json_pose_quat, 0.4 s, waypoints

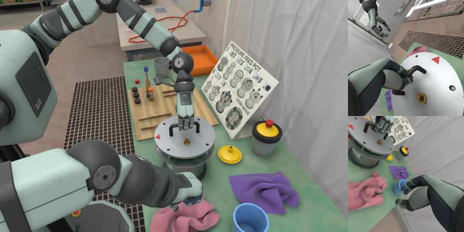R 470 -313 259, 0 0 -100, 91 42 0, 22, tips 13 22 105, 20 56 105, 5 56 105, -8 34 56. L 518 -21 211, -3 1 -100, 2 100 1, 0, tips 13 -37 103, 18 -43 105, 4 -39 102, -10 -41 101. Camera 427 -577 719, 9 77 -63, 99 -14 -3
{"right": {"position": [0.470, -0.313, 0.259], "rotation": [0.001, -0.537, -0.844, 0.000], "gripper": 0.022, "thumb": [0.013, 0.022, 0.105], "index": [0.020, 0.056, 0.105], "middle": [0.005, 0.056, 0.105], "ring": [-0.008, 0.034, 0.056]}, "left": {"position": [0.518, -0.021, 0.211], "rotation": [0.015, -0.012, -1.000, -0.006], "gripper": 0.000, "thumb": [0.013, -0.037, 0.103], "index": [0.018, -0.043, 0.105], "middle": [0.004, -0.039, 0.102], "ring": [-0.010, -0.041, 0.101]}}

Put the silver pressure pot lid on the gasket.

{"right": {"position": [0.469, -0.313, 0.259], "thumb": [0.013, 0.021, 0.105], "ring": [-0.009, 0.034, 0.056]}, "left": {"position": [0.518, -0.021, 0.207], "rotation": [0.016, -0.007, -1.000, -0.007], "thumb": [0.017, -0.068, 0.083], "index": [0.016, -0.019, 0.091], "middle": [0.004, -0.033, 0.099], "ring": [-0.009, -0.034, 0.098]}}
